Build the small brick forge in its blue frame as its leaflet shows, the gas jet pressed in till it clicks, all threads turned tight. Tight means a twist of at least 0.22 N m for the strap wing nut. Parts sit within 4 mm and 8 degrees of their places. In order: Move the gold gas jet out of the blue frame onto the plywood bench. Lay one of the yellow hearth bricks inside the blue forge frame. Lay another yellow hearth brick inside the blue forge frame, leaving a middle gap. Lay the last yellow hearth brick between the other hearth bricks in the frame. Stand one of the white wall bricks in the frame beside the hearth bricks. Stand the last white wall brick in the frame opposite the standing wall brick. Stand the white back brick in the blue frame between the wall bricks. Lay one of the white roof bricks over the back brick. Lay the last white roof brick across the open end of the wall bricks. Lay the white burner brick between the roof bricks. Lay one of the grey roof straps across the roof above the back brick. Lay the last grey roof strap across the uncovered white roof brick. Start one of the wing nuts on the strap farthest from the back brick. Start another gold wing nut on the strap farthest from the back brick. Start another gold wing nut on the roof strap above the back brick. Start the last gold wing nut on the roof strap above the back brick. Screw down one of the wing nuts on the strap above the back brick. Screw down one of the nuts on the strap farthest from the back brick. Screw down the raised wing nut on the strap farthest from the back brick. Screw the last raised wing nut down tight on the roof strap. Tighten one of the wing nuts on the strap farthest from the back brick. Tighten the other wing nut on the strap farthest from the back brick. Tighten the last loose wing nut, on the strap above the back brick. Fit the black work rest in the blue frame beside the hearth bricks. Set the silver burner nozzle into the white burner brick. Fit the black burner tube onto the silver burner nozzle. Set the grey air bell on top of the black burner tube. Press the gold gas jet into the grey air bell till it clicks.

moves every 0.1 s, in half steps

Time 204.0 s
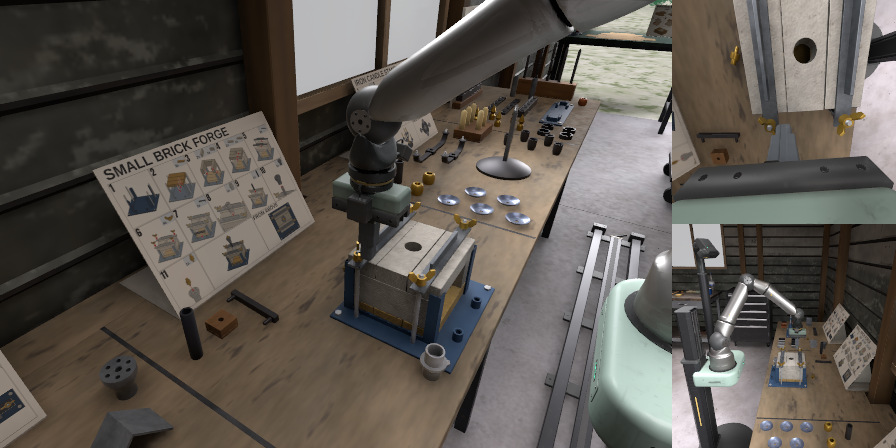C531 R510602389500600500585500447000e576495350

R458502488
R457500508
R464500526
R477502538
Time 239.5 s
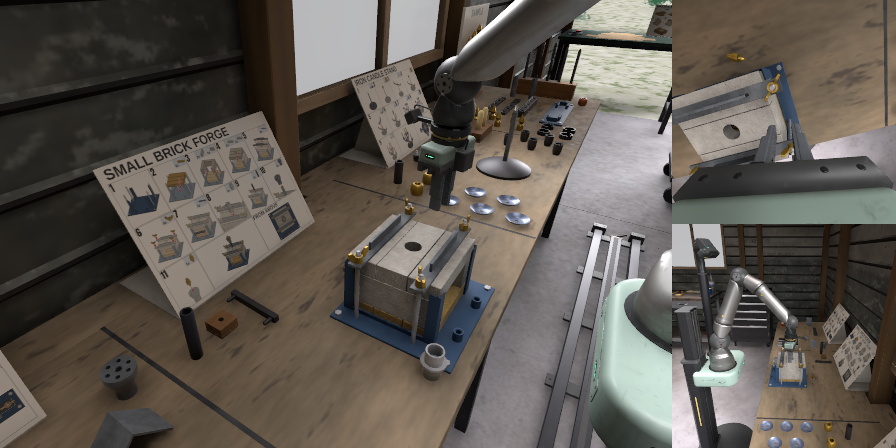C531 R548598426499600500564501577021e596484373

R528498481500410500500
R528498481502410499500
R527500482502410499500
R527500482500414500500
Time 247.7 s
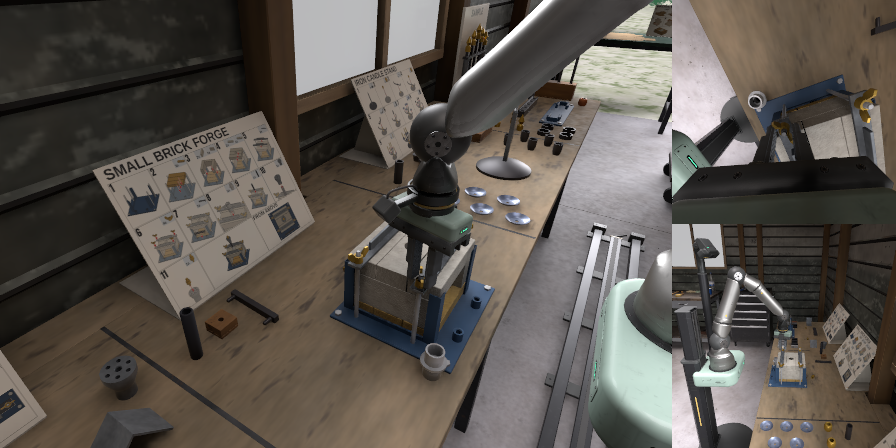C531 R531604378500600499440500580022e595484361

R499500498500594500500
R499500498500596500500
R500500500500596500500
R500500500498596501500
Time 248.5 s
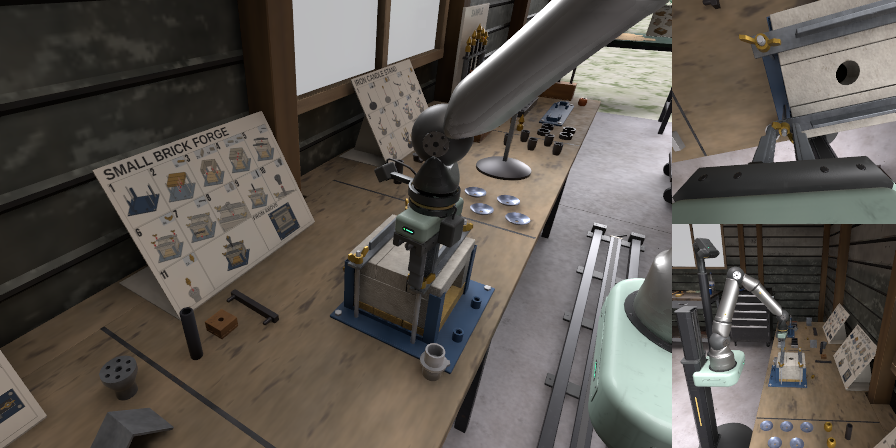C531 R531604378499600500566501575023e594484354

R500500500499578498500
R499500498499560498500
R499500498500542500500
R499498498500524500500
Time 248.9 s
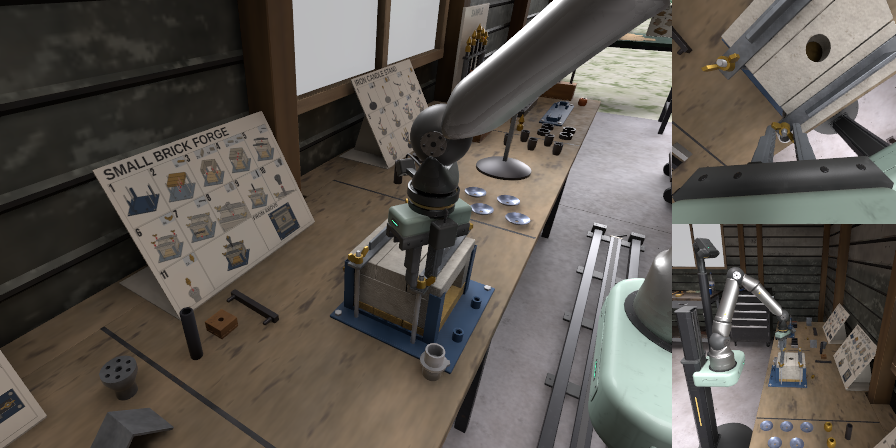C531 R531605378500600500593500538024e593485351

hold
hold
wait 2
R499498498500492500510
R499496498500482500500
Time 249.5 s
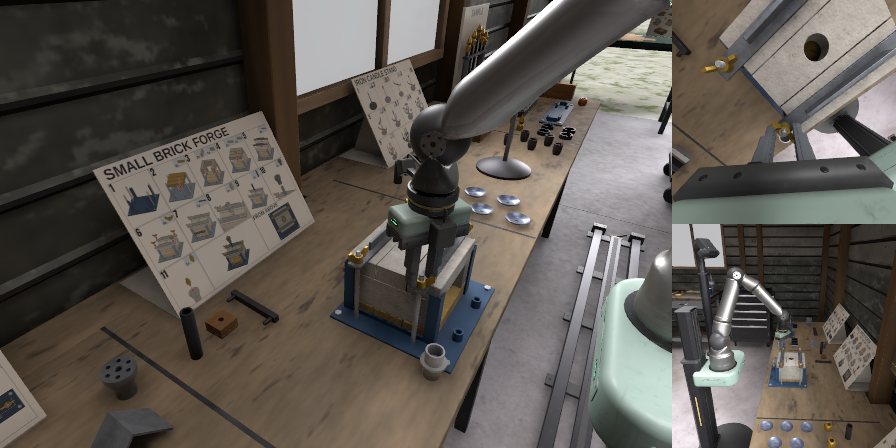C531 R531604378500600500593500537024e593485351

R500484500498482501500
R500474503498484501487
R494474505500476500500
R484480509502464499500
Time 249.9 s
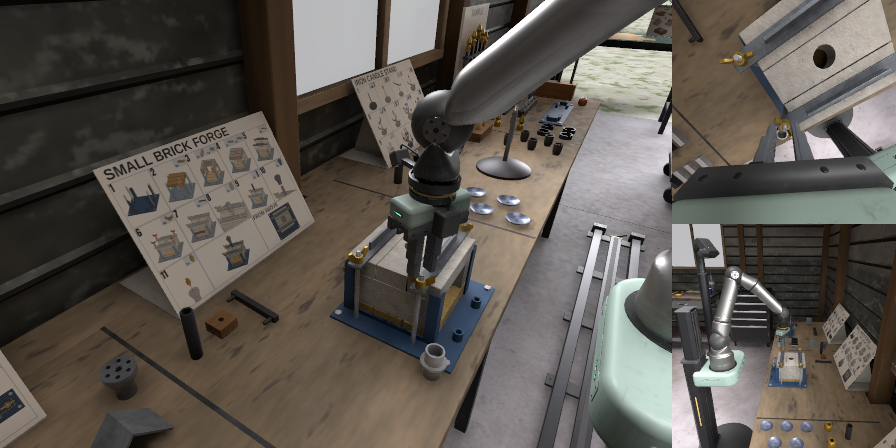C531 R530600378499600500585501553022e596484353

R470488518500446500500
R464496526500430500500
R458500528500422500500
R455500528500420500500e462516511
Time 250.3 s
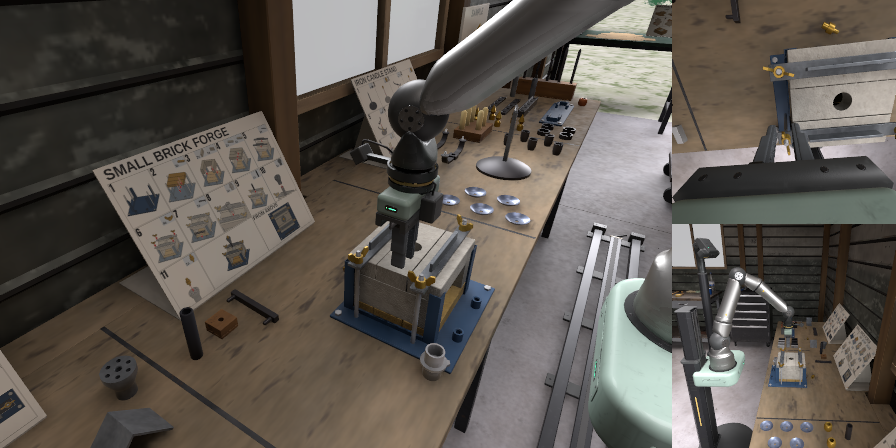C531 R524598382500600500556501583022e590486356

R455500531500420500500e464518513
R457500529500420500500e467516520
R458500528501422502500e470514523
R461500526501426502500e471514522
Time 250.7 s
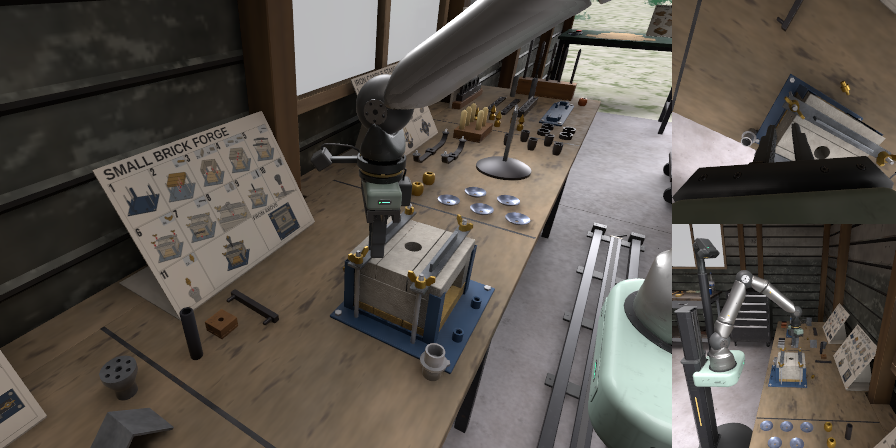C531 R513598390500600500490500600022e582489360

R467500520500442500500
R478500517500460500500
R487498509498474501500
R494500502498486501500
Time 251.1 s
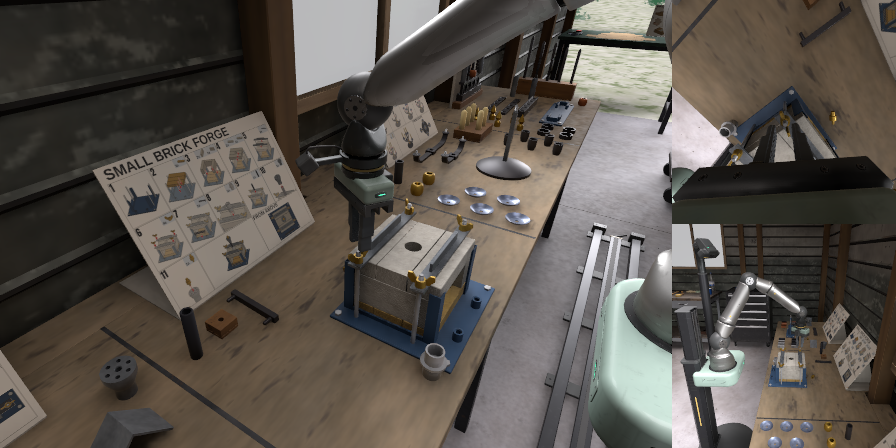C531 R508598393500600499459501591022e579492364

R497500503501494502500
R498500501
hold
hold
hold
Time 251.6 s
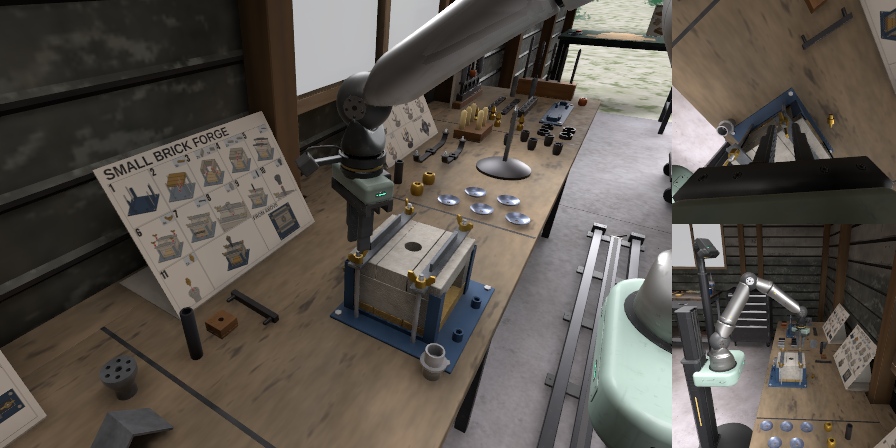C531 R507598394499600500455500589022e578492364

R500512500
R500522500500500497500
R500526500
R500522500500506500500
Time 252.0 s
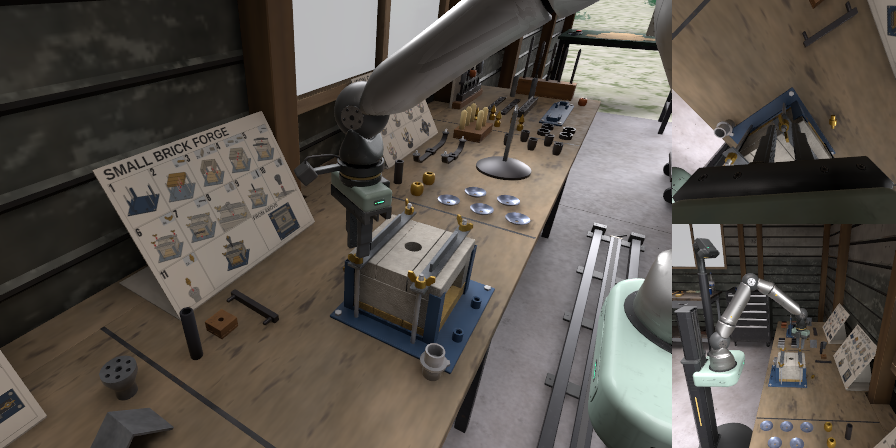C531 R507602394501600500455501589022e576493364

R500516500500526500500
R500510500500550500500
R500504500500572500500
R500500500500590500500e491506471
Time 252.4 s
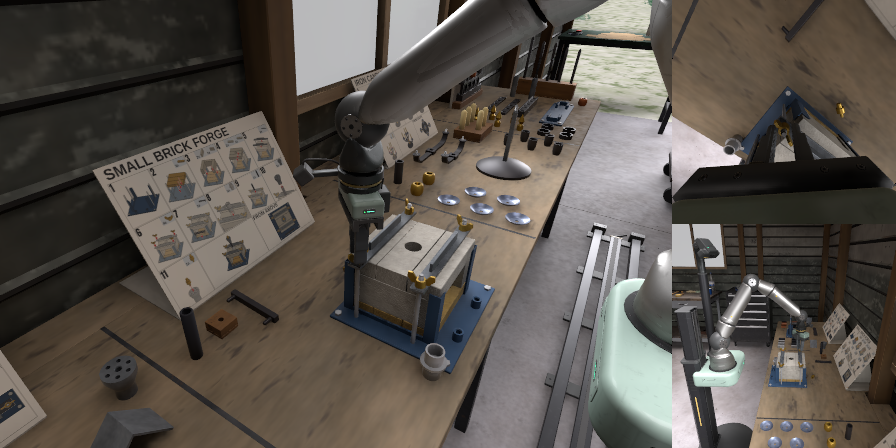C531 R507604394500600499489501599022e574494362

R500500500500598500500
R497500500500598500500
R498500501500598500497
R498500501500600500508
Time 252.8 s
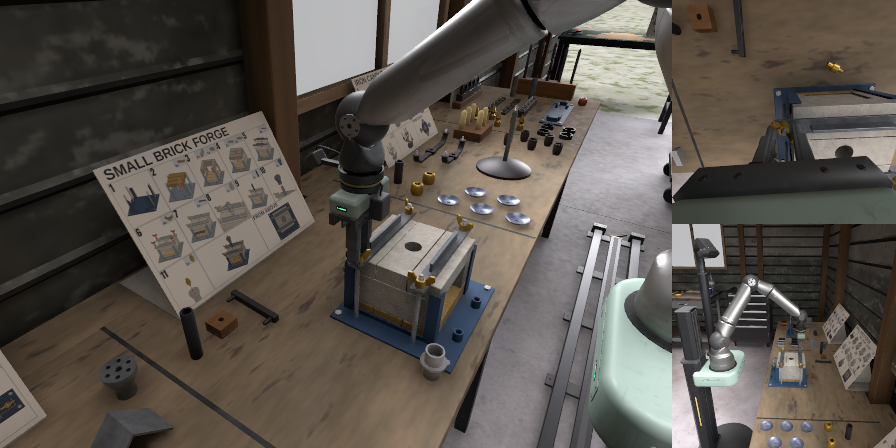C531 R507604394500600499560501580021e572496356

R500500500500600500490e490514467
R500500500500600500490
R500500500500600500506
R500500500500600500500
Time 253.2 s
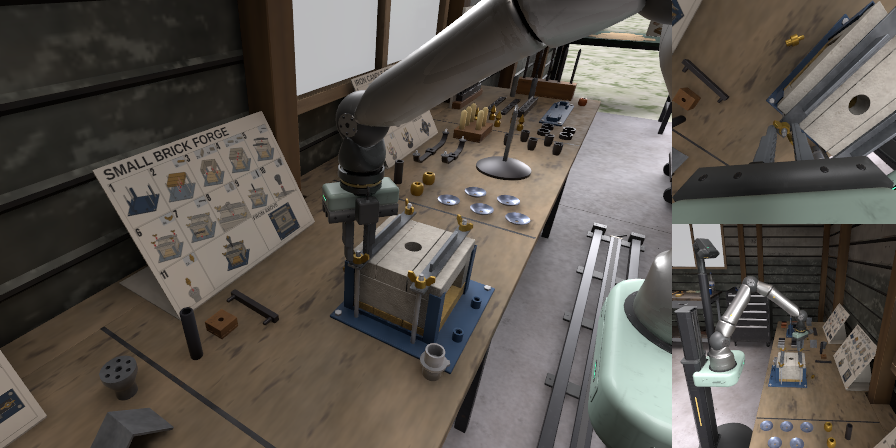C531 R507604394500600499597501526021e570499349

R500500500500600500500e486518465
R500502500500598500500
R500502500500592500500
R499500498500582500500
